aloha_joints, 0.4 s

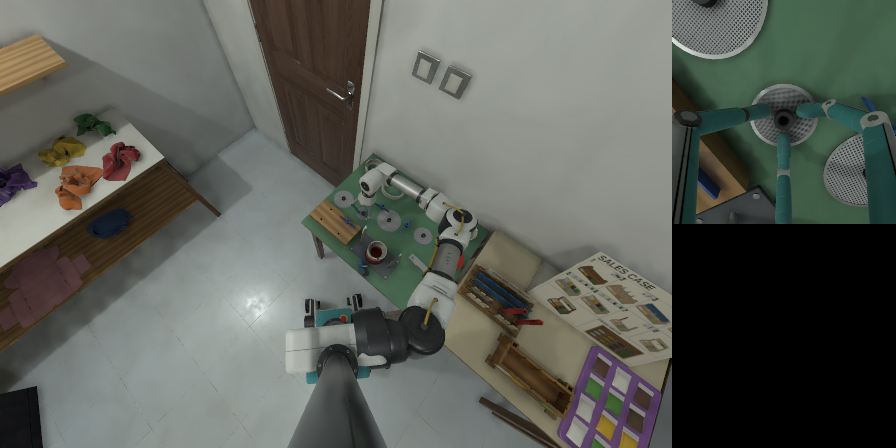R joints 80 42 -92 78 -98 77 -35, 593 -200 15, 0 0 -100, -29 -96 0, 32, tips 0 -23 199, 19 11 199, -20 11 199. Torso joints 317. Base. Camera 89 -13 1079, 39 -3 -92, -9 -100 0
[1.392, 0.731, -1.601, 1.367, -1.713, 1.350, -0.618, 0.19, 0.000, -0.023, 0.199, 0.019, 0.011, 0.199, -0.020, 0.011, 0.199, 0.317, 0.000, 0.000, 0.000]

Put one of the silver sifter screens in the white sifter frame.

[1.390, 0.731, -1.602, 1.366, -1.714, 1.349, -0.619, 0.13, 0.000, -0.017, 0.199, 0.016, 0.009, 0.199, -0.016, 0.009, 0.199, 0.317, 0.000, 0.000, 0.000]
